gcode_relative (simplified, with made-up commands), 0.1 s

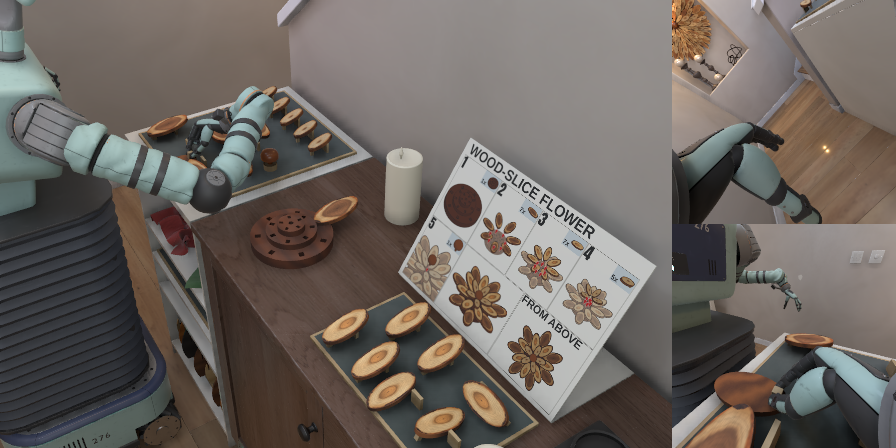R 399 -92 850, -66 -6 -75, -9 100 0, 0, tips 13 31 104, 14 48 105, 5 37 56. L 179 491 808, 0 0 -100, -100 0 0, 81, tips 13 10 103, 18 -89 104, 3 -90 105. Base. Camera -77 -1558 1816, 40 67 -62, 85 -52 -1

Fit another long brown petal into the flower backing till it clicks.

T1 G91 G1 X0.1 Y1.1 Z2.6
T1 M100 (middle) 0.1 0.1 -2.2
